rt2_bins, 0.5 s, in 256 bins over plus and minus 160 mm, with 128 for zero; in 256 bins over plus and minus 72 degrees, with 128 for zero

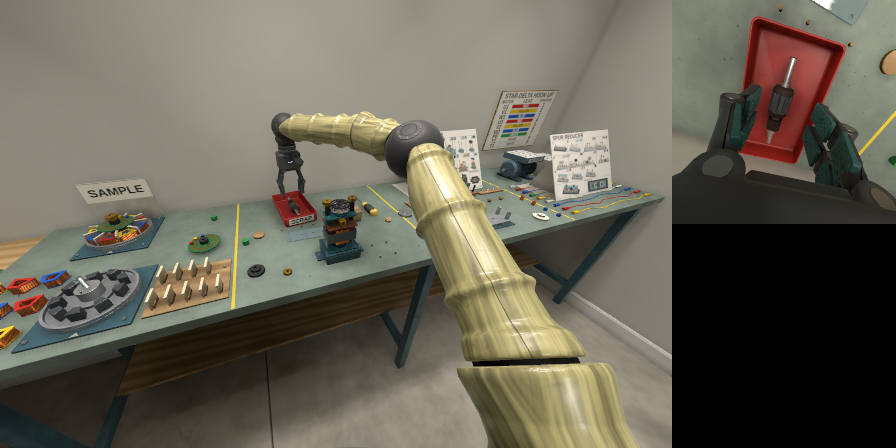R 971 -74 112, 1 0 -100, -15 99 0, 62. Base. Head -15 33. Camera 136 -24 479, 81 -22 -54, -27 -96 0

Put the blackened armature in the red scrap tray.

0 82 131 184 128 128 128 115 128 128 128 128 128
